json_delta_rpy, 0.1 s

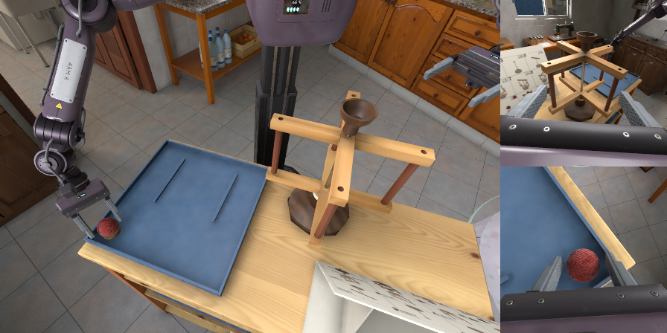R 464 -590 49, 45 29 -84, 55 -84 0, 66. L 376 291 361, 30 -92 -26, -95 -31 0, 110. Base. Camera 830 -241 690, -63 9 -77, 13 99 1

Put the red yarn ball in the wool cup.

{"right": {"position": {"x": 0.7, "y": 1.7, "z": 0.8}}}
